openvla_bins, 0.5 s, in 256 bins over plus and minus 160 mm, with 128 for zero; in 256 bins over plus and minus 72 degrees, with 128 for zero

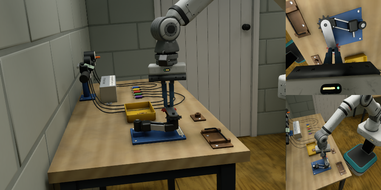R 79 23 953, 7 97 25, -99 4 10, 7. Camera 352, -7 -97 -25

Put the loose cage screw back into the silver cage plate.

129 128 128 133 199 146 50
